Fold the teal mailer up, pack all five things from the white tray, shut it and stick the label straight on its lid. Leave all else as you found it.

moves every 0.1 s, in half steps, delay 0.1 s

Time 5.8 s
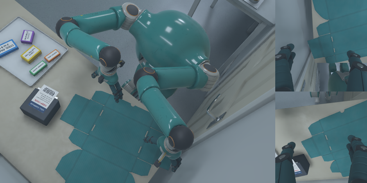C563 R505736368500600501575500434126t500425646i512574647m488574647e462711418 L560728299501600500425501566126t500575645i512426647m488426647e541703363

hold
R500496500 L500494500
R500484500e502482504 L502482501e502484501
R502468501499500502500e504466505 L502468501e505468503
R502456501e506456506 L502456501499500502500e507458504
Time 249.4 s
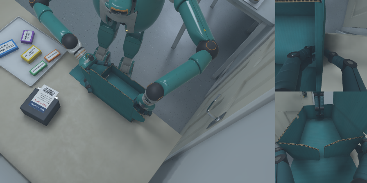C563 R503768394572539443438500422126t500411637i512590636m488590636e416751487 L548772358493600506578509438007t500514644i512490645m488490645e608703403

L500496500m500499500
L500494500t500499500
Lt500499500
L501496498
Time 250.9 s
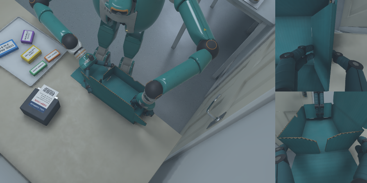C563 R503768394572539442437500422126t500412638i512589637m488590636e416751487 L548770358498600501576502435053t500537646i512466646m488468646e607701403

Ri500501500 L500492496490524489500t500503500i500484498m500494500
L499492497490526489500t500496501
L498492499485528486500i500505501m500503501
L498490499479528485500i500510502m500503501
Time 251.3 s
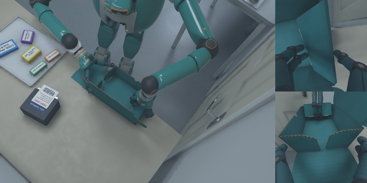C563 R503768394572539442437500422126t500410636i512590636m488590636e416751487 L548768357507599492561489421066t500540646i512452645m488461646e606699402

L496488500473526483500t500499500i500511502m500503500
L495486501468526480500i500508501
L495486504465526481500t500494499i500502500m500503499
L495486504465526484500t500488498i500505500m500506499
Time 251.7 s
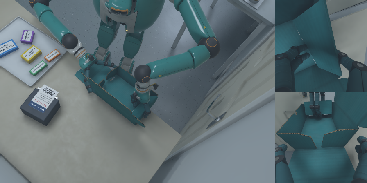C563 R503768394572539442437500422126t500410635i512590636m488590636e416751487 L548764356516593467541463416061t500540646i512458646m488464646e607697403

L496488502471526487500t500484497i500509499m500509499
L496486502474524489500t500491498i500508499m500507499
L498488503476522493500t500495500i500508500m500507500
L496488502482522496500i500505500m500505500
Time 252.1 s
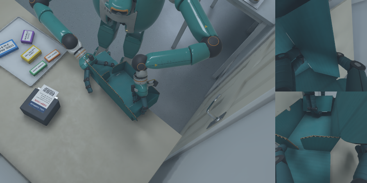C563 R503768394572539442437500422126t500410635i512590636m488590636e416751487 L547761357515582445522443420046t500529644i512463646m488469646e609696403

L497492501488524497500t500500501i500504500m500503500
L498496499494528499500t500500501i500502500m500502500
L497498501498532499500i500501500m500501500e529484513
Re495494497 L497498501503536499500t500499500i500500501m500500501
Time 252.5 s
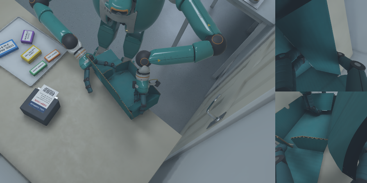C563 R503768394572539442437500422126t500410635i512590636m488590636e416751487 L546760356504579439505439421049t500533646i512465645m488470646e614694406

L495500501503538499500i500499501
L493500503503538499500t500498500
R500502500 L496502507501536498500i500498502
L496500507499532497500m500500499
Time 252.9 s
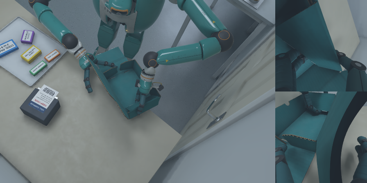C563 R503768394572539442437500422126t500410635i512590636m488590636e416750487 L544760357488581443485441420052t500536646i512466645m488469647e620691409

L496504502499522497500
L497506501t500495499
L499506502
hold
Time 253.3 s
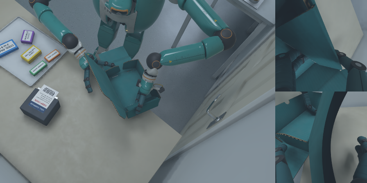C563 R503769394571539442437499422126t500410635i512590636m488590636e416751487 L544760357485582444480442421053t500537646i512466645m488468646e621690410

hold
R492496505
R486494512
R483494516 Lt500495499
R483494516
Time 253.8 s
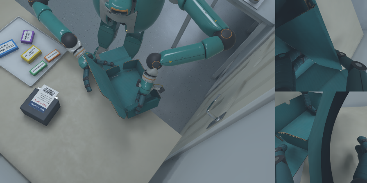C563 R501768396571539442437499422126t500410635i512590636m488590636e413750489 L544760357484582444480442421053t500537646i512466645m488468646e621690410

R482494515
R481492516
R472486523
R464478528
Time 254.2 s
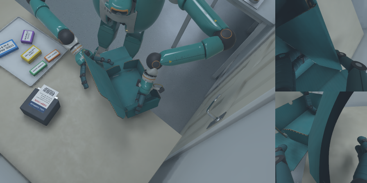C563 R497766399571539442437499422126t500410635i512590636m488590636e409747494 L544760357484582445480442421053t500537646i512466645m488468646e621690410

R462474528
R462474528
R461474530
R464476528 Lt500506500m500494500
